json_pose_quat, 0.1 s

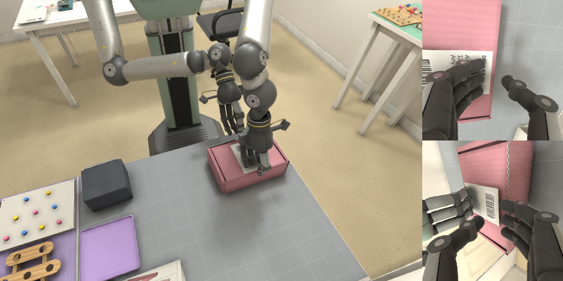R 609 116 112, 72 6 -69, -69 -8 -72, 22, tips 0 -21 145, 23 18 146, 0 19 146, -23 19 147. L 747 130 92, 21 1 -98, 97 9 21, 24, tips 0 22 145, 23 -20 147, 0 -20 147, -23 -20 147. Base. Camera 1101 -86 686, -62 15 -77, 25 97 -2
{"right": {"position": [0.609, 0.116, 0.112], "rotation": [0.288, -0.682, 0.616, -0.269], "gripper": 0.022, "thumb": [0.000, -0.021, 0.145], "index": [0.023, 0.018, 0.146], "middle": [0.000, 0.019, 0.146], "ring": [-0.023, 0.019, 0.147]}, "left": {"position": [0.747, 0.130, 0.092], "rotation": [0.072, 0.670, 0.735, 0.076], "gripper": 0.024, "thumb": [0.000, 0.022, 0.145], "index": [0.023, -0.020, 0.147], "middle": [0.000, -0.020, 0.147], "ring": [-0.023, -0.020, 0.147]}, "base": [0.000, 0.000, 0.000]}

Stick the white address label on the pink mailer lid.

{"right": {"position": [0.610, 0.117, 0.110], "rotation": [0.287, -0.682, 0.616, -0.269], "middle": [0.000, 0.020, 0.146]}, "left": {"position": [0.746, 0.130, 0.083], "rotation": [0.071, 0.670, 0.735, 0.076], "gripper": 0.030, "index": [0.023, -0.028, 0.148], "middle": [0.000, -0.026, 0.148], "ring": [-0.023, -0.026, 0.148]}}
